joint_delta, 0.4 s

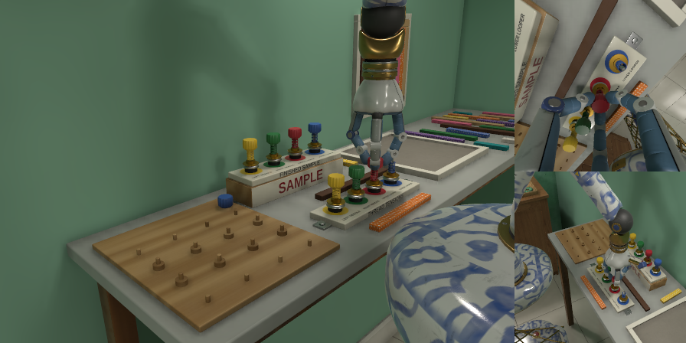R joints -16 31 -41 117 30 42 125, 444 -122 74, 0 0 -100, -98 -20 0, 20, tips 0 -18 145, 16 8 146, -16 9 146. Torso joints 529. Base. Camera -80 468 314, 80 -51 -32, -54 -84 -4

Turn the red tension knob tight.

R445525427499556524754502t500499500i501501501m499500500 B500500500
